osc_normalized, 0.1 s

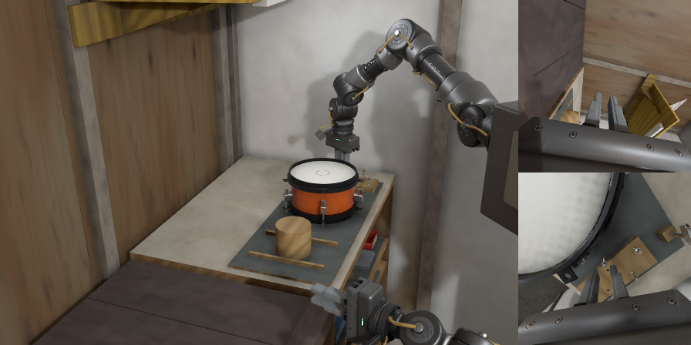R 171 -775 87, -1 0 -100, 29 -96 0, 20. L 618 -36 189, 51 -86 -2, 1 -1 100, 14. Camera 1016 764 821, -31 -87 -39, -94 35 -3

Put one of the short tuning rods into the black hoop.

[-0.001, 0.001, -0.003, 0.000, -0.005, 0.004, 0.63, 0.000, 0.000, 0.000, 0.000, 0.000, 0.000, 0.75]
